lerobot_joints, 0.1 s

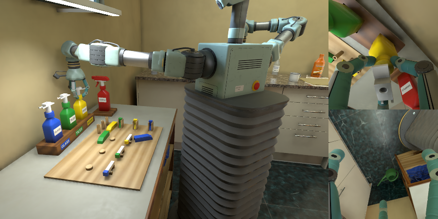R joints 0 116 15 126 -93 104 96, 306 -388 312, 0 0 -100, 0 100 0, 142, tips 0 -82 147, 71 41 147, -71 41 147. L joints 98 56 -102 46 -118 109 -13, 536 586 175, 0 0 -100, 84 54 0, 29, tips 0 23 146, 19 -12 146, -20 -12 145. Torso joints 391. Base. Camera -569 703 494, 80 -48 -36, -51 -86 2
{"right_j1.pos": 0.2, "right_j2.pos": 115.8, "right_j3.pos": 15.3, "right_j4.pos": 126.1, "right_j5.pos": -93.2, "right_j6.pos": 104.3, "right_j7.pos": 96.0, "right_grip.pos": 100, "right_thumb_x.pos": 0.0, "right_thumb_y.pos": -81.8, "right_thumb_z.pos": 146.7, "right_index_x.pos": 70.7, "right_index_y.pos": 40.8, "right_index_z.pos": 146.7, "right_middle_x.pos": -70.7, "right_middle_y.pos": 40.8, "right_middle_z.pos": 146.7, "left_j1.pos": 98.1, "left_j2.pos": 56.5, "left_j3.pos": -101.7, "left_j4.pos": 45.9, "left_j5.pos": -118.0, "left_j6.pos": 108.7, "left_j7.pos": -13.1, "left_grip.pos": 21, "left_thumb_x.pos": 0.0, "left_thumb_y.pos": 22.7, "left_thumb_z.pos": 146.2, "left_index_x.pos": 18.9, "left_index_y.pos": -12.0, "left_index_z.pos": 146.3, "left_middle_x.pos": -19.7, "left_middle_y.pos": -11.7, "left_middle_z.pos": 145.5, "t1.pos": 391.2, "forward.pos": 0.0, "left.pos": 0.0, "turn_left.pos": 0.0}

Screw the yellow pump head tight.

{"right_j1.pos": 0.2, "right_j2.pos": 115.8, "right_j3.pos": 15.3, "right_j4.pos": 126.2, "right_j5.pos": -93.2, "right_j6.pos": 104.3, "right_j7.pos": 96.0, "right_grip.pos": 100, "right_thumb_x.pos": 0.0, "right_thumb_y.pos": -81.8, "right_thumb_z.pos": 146.7, "right_index_x.pos": 70.7, "right_index_y.pos": 40.8, "right_index_z.pos": 146.8, "right_middle_x.pos": -70.7, "right_middle_y.pos": 40.8, "right_middle_z.pos": 146.8, "left_j1.pos": 98.0, "left_j2.pos": 56.5, "left_j3.pos": -101.6, "left_j4.pos": 46.2, "left_j5.pos": -118.1, "left_j6.pos": 108.5, "left_j7.pos": -11.9, "left_grip.pos": 10, "left_thumb_x.pos": 0.0, "left_thumb_y.pos": 12.3, "left_thumb_z.pos": 142.3, "left_index_x.pos": 7.9, "left_index_y.pos": -2.5, "left_index_z.pos": 140.8, "left_middle_x.pos": -9.3, "left_middle_y.pos": -5.2, "left_middle_z.pos": 140.6, "t1.pos": 391.1, "forward.pos": -0.1, "left.pos": 0.2, "turn_left.pos": 0.0}
